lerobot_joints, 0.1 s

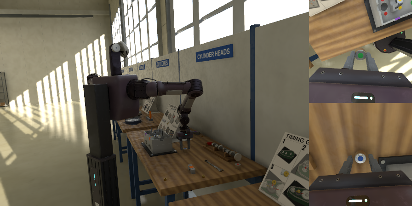R joints 90 47 -124 102 -56 -7 83, 428 -239 32, 0 0 -100, -87 50 0, 44. L joints 128 70 -121 124 -81 13 86, 405 280 263, 7 -10 -99, -83 -55 -1, 31. Torso joints 806. Base. Camera -800 -1182 579, 70 70 -13, 70 -71 -6
{"right_j1.pos": 90.3, "right_j2.pos": 46.9, "right_j3.pos": -124.5, "right_j4.pos": 102.0, "right_j5.pos": -56.3, "right_j6.pos": -6.7, "right_j7.pos": 83.0, "right_grip.pos": 40, "left_j1.pos": 128.0, "left_j2.pos": 70.4, "left_j3.pos": -120.9, "left_j4.pos": 124.0, "left_j5.pos": -80.6, "left_j6.pos": 13.1, "left_j7.pos": 85.8, "left_grip.pos": 28, "t1.pos": 806.0, "forward.pos": 0.0, "left.pos": 0.0, "turn_left.pos": 0.0}

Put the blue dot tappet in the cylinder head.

{"right_j1.pos": 90.3, "right_j2.pos": 46.9, "right_j3.pos": -124.5, "right_j4.pos": 102.0, "right_j5.pos": -56.3, "right_j6.pos": -6.7, "right_j7.pos": 82.9, "right_grip.pos": 20, "left_j1.pos": 128.1, "left_j2.pos": 70.4, "left_j3.pos": -120.9, "left_j4.pos": 124.0, "left_j5.pos": -80.6, "left_j6.pos": 13.1, "left_j7.pos": 85.8, "left_grip.pos": 20, "t1.pos": 806.1, "forward.pos": 0.0, "left.pos": 0.0, "turn_left.pos": 0.0}
